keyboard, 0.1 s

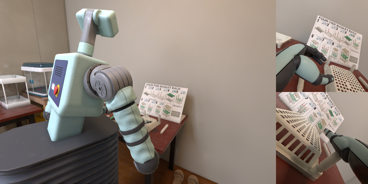R 39 476 809, 34 88 33, 63 -48 62, 25, tips 47 87 63, 23 121 82, 4 129 86. L -90 392 969, 93 32 -17, -23 14 -96, 37, tips 12 -15 105, 20 -63 106, 6 -64 106. Base. Camera 1109, 0 24 97, 100 -2 0

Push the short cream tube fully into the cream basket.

R> d1 f2 w1 i1
